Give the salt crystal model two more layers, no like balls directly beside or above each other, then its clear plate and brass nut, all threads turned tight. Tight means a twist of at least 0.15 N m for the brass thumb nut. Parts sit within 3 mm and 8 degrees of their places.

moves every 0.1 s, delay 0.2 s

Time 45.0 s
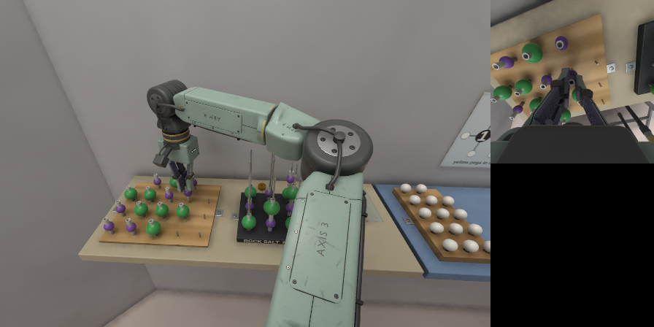C536 R460601372500600500594500465008e536548322

R536462492
R539462491
R539463491
R539464491
R539464491
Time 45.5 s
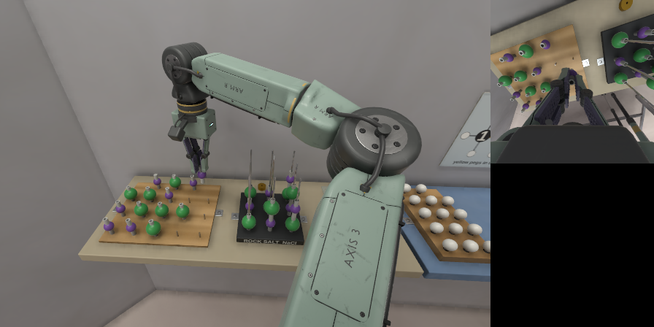C536 R477582368500600500594500465008e547540312

R540463491
R539464491
R539465491e512487478
R541470491e513489478
R541477491
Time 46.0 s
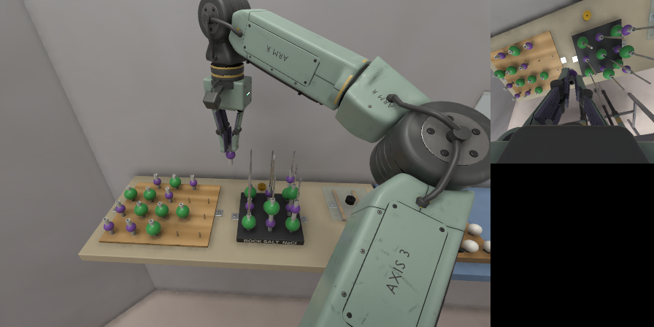C536 R497563363500600500594500465008e555534301

R537487492
R531494493
R521498495
R513500497
R507500499
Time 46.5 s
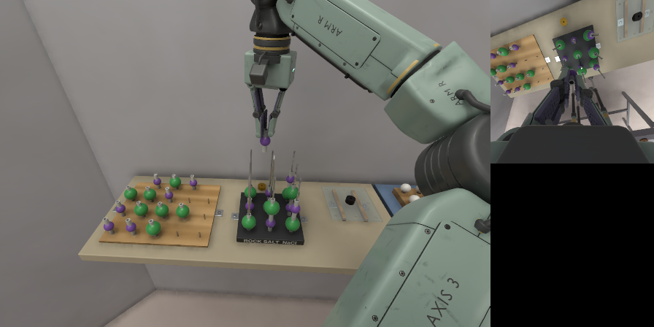C536 R515554359500600500594500465008e562533293

R503500500
R501500500
hold
hold
R501505500
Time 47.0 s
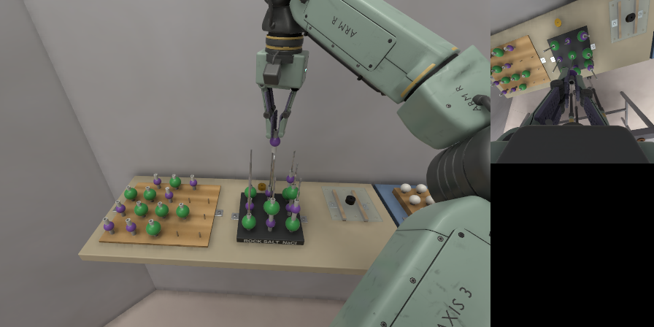C536 R518554359500600500594500465008e563534292

R501511500
R501518500
R501523500
R501532499
R500540500e513516497
R500547500
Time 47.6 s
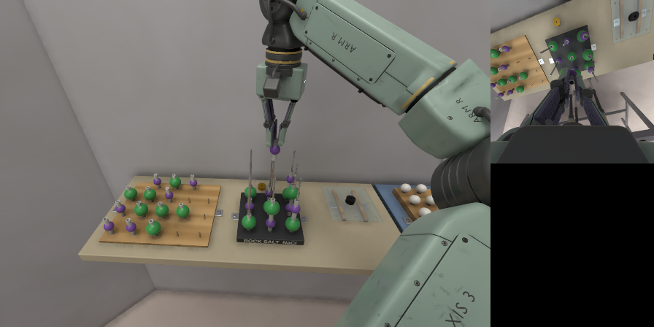C536 R518562359500600500594500465008e567538291

R500549500
R500543500
R500536500
R501525500
R500517499
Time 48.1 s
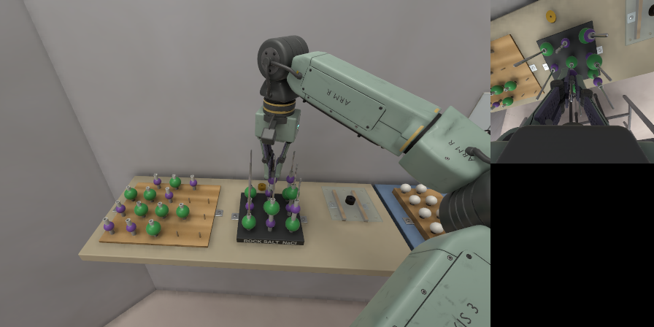C536 R518585359500600500594500465008e573548290

R500509500
R500504500500500500521
hold
hold
R500500500
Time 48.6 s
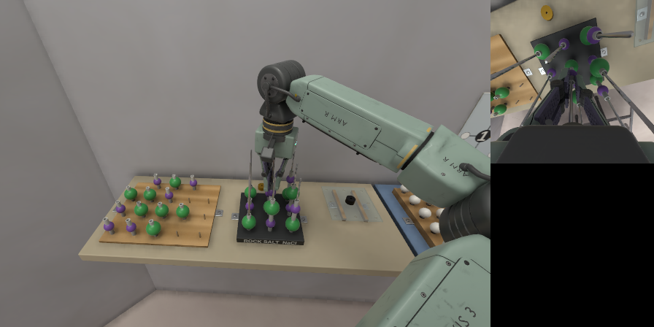C536 R518592358500600500594500465012e574551290

hold
hold
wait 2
R500493500500500500494
R500485500
R500472500
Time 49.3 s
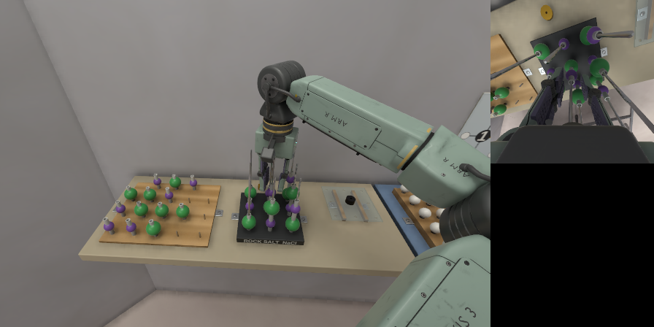C536 R518592358500600500594500465030e574551290

R500463500
R499454500
R497454500
R487461500e483477504
R475474499
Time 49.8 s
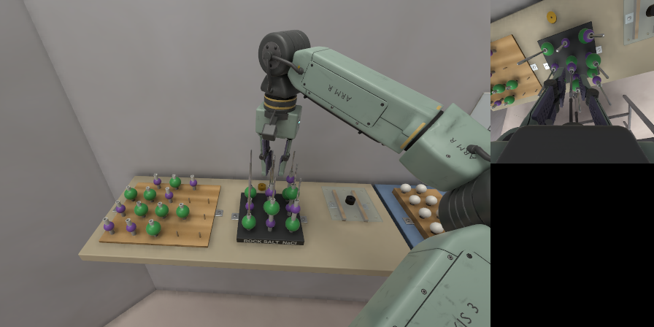C536 R518574358500600500594500465024e570542291

R463491499
R455506499
R451520499
R448527498
R449530498
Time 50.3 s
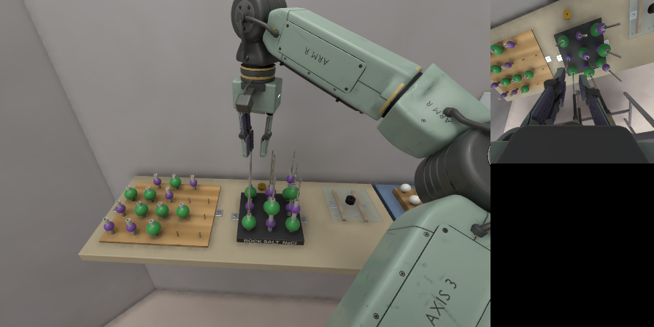C536 R502567358500600500594500465024e560537298

R450530499e480516529
R449530499e477519531
R448531499
R450531499
R456531499
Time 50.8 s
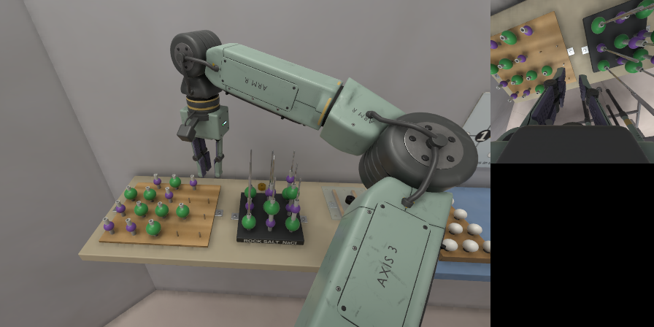C536 R475583357501600500594499465024e548543312

R467533499
R481532499
R493525500
R498516500
R500510500
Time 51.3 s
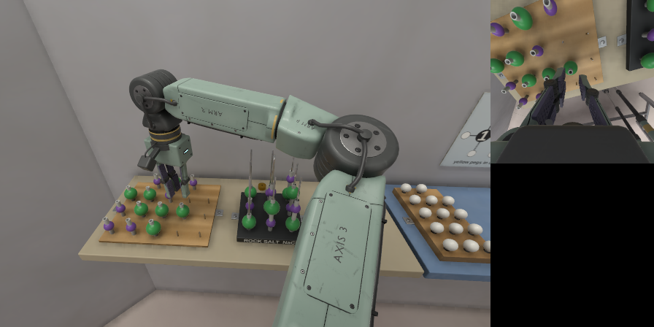C536 R458599357501600500594499465024e540548320

R500506500
hold
hold
hold
R501504500
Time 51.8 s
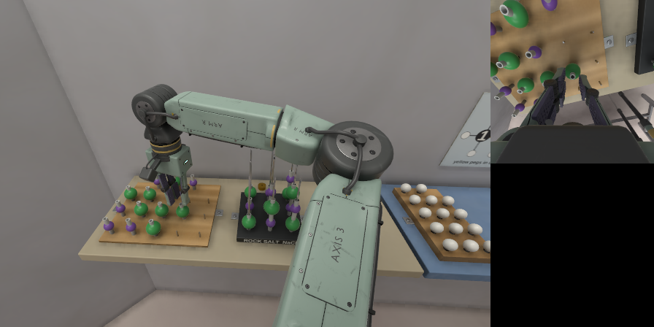C536 R458603357500600500594500465024e541549320

R501508500
R501510500
R501508501
R500506501
R500504500
hold
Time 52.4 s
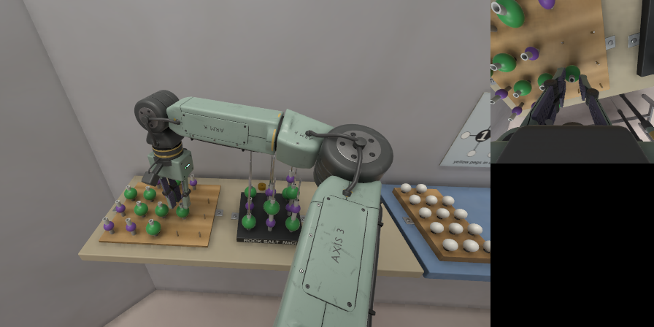C536 R459606357500600500594500465023e541551321

hold
hold
R500500500500500500485
hold
hold
hold
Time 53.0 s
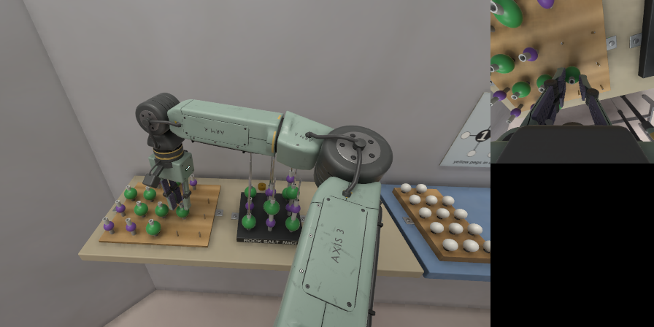C536 R459607357500600500594500465020e541551321

hold
R500500500500500500497
hold
hold
R500494500
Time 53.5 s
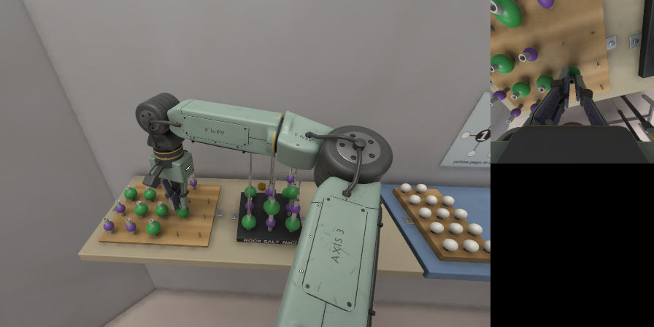C536 R459607357500600500594500465008e541551321

R501486500
R503475501
R507468502
R516460505
R525457506
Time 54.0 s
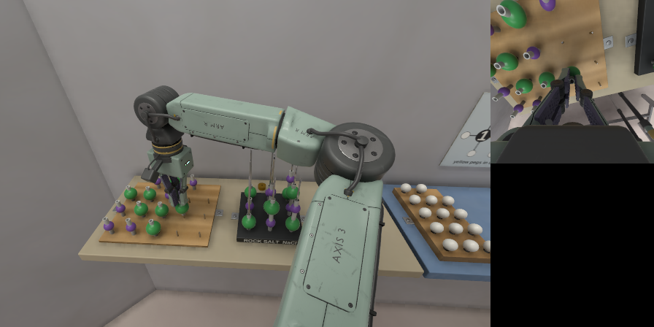C536 R459600357500600500594500465008e541548319

R531456508
R533456508
R533458509
R535460509
R540463510e510487485
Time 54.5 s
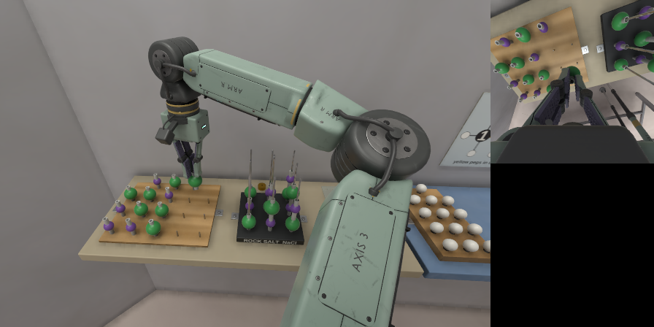C536 R473578361500600500594500465008e547541312

R544468511e511489485
R547475513e512493486
R549481513
R549488513
R547493512
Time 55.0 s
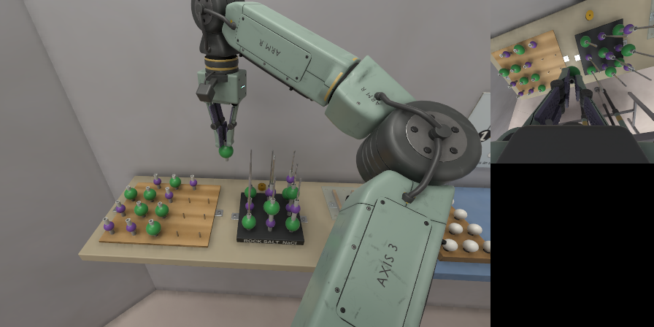C536 R495562366500600500594500465008e553537305

R542497511
R532500508
R522501506
R513500504
R507500502
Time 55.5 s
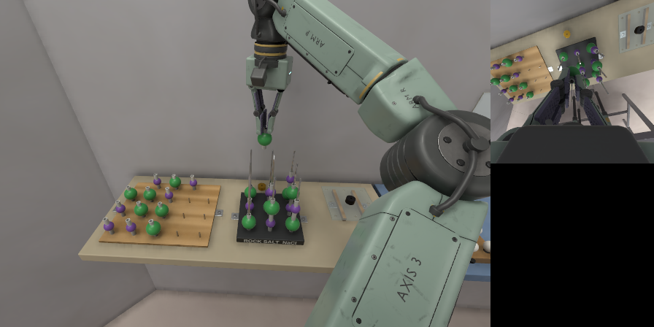C536 R516559372500600500594500465008e558538302

R504500501
hold
hold
hold
R500505500
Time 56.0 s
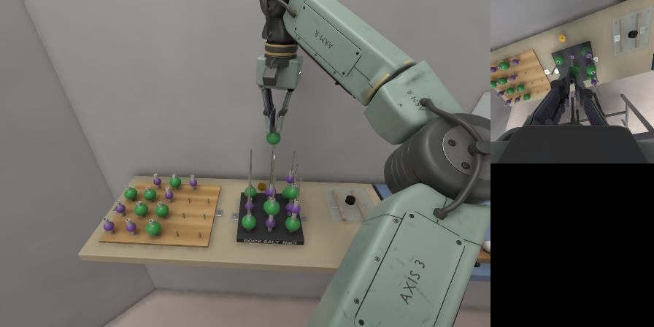C536 R519559372500600500594500465008e558538302

R500510500
R501516500
R500519500
R500527500
R500535499
R501541500
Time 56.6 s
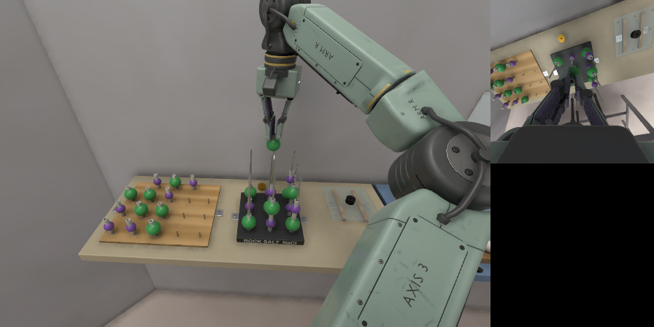C536 R519566372500600500594500465008e562543301

R500542500
R500538500
R500529500
R500520500
R500512500
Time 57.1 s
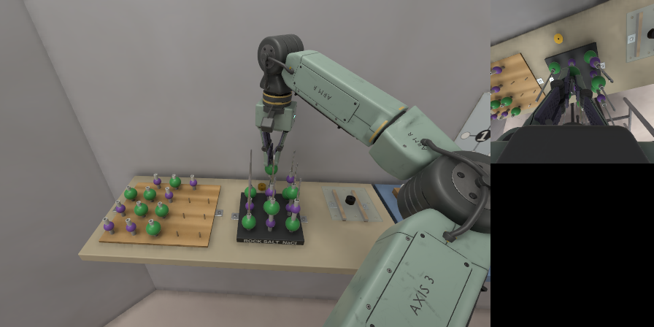C536 R519586372500600500594500465008e567552301

R500506500
R500504500500500500522
hold
hold
hold
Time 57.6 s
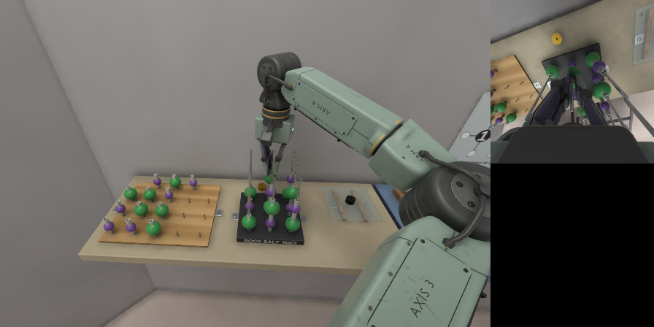C536 R519591372500600500594500465012e568554301

hold
hold
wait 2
R500494500500500500494
R500486500
R500474500
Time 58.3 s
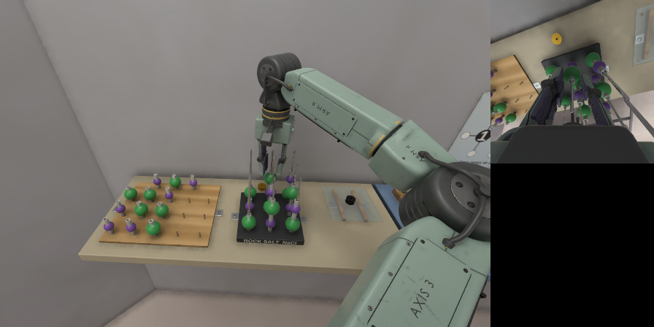C536 R519591372500600500594500465030e568554301

R499464500
R496456501
R490453502
R476459506
R463471509
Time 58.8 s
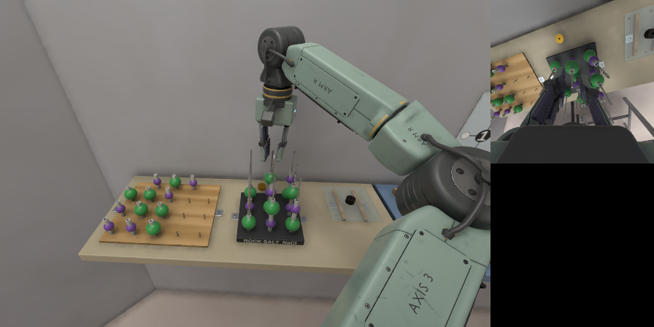C536 R518574373500600500594500465024e562545302

R454488512
R451504512
R451519512
R453529512
R455533511
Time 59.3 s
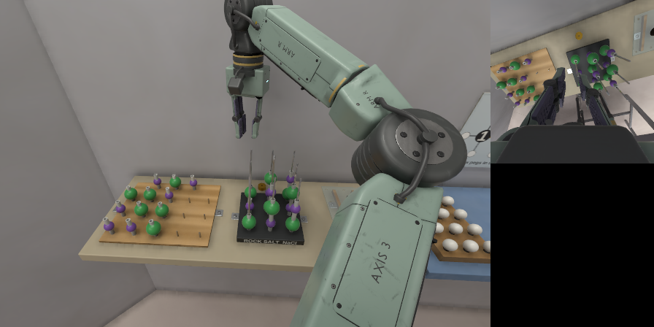C536 R498566378501600499594499465024e546541313

R455535511e478511517
R456533511
R456533511
R458535511
R463536510501500501500
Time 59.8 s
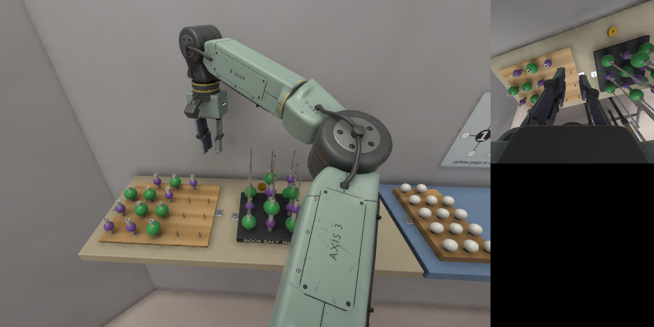C536 R474583383501600499594499465024e533547323

R474534507
R486530503
R495523501
R499516500
R501508500
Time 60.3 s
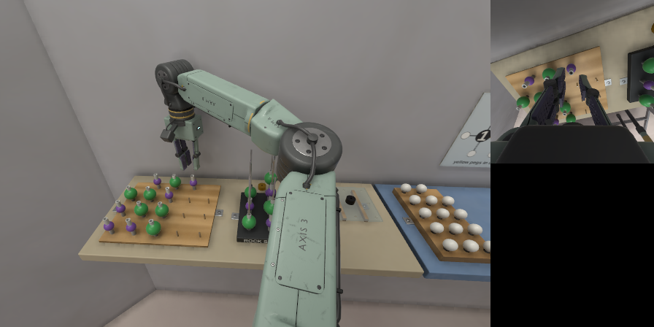C536 R460600387500600500594500465024e527555328

R500504500
hold
R500501500
hold
hold
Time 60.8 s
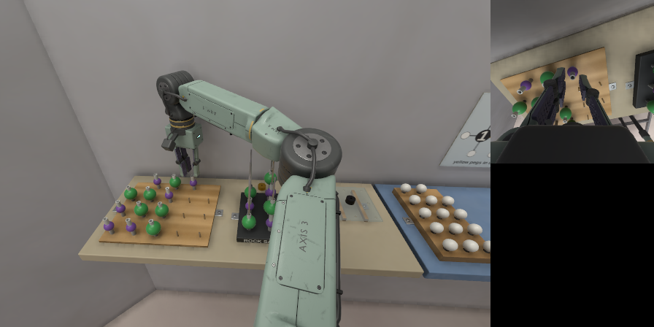C536 R460603387500600500594500465024e528556328

R500504500
R500508500
R501510500
R501509500
R500506500
R500504501
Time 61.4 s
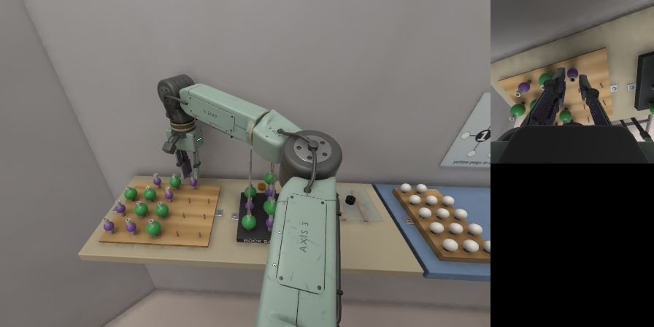C536 R460606387500600500594500465024e528558328

hold
hold
R500500500500500500484
hold
hold
